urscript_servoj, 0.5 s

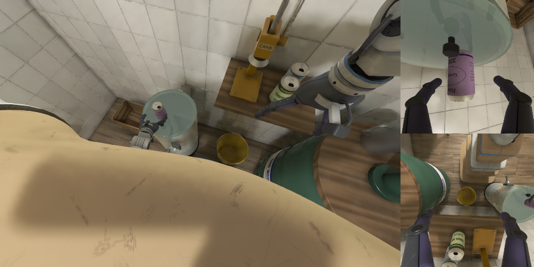R joints 117 20 -88 125 -84 27 108, 281 -143 440, 0 0 -100, 0 100 0, 126, tips 0 -74 146, 0 74 147. L joints -26 10 -11 88 27 -6 -71, 330 381 79, 82 29 -50, -33 94 0, 102, tips 0 60 146, 0 -58 147. Torso joints 556. Camera 69 19 748, 34 12 -93, 33 -94 0
servoj([2.0480, 0.3421, -1.5407, 2.1888, -1.4591, 0.4651, 1.8788]) # right
rq_move(0) # right
set_thumb([0.000, -0.074, 0.146]) # right
set_index([0.000, 0.074, 0.147]) # right
servoj([-0.4512, 0.1739, -0.1901, 1.5418, 0.4626, -0.1055, -1.2427]) # left
rq_move(49) # left
set_thumb([0.000, 0.060, 0.146]) # left
set_index([0.000, -0.058, 0.147]) # left
set_torso([0.556])

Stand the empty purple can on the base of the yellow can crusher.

servoj([2.0481, 0.3427, -1.5396, 2.1918, -1.4586, 0.4654, 1.8817]) # right
servoj([-0.3261, 0.1580, -0.1940, 1.4597, 0.4453, -0.1477, -1.2554]) # left
rq_move(115) # left
set_thumb([0.000, 0.046, 0.146]) # left
set_index([0.000, -0.038, 0.147]) # left
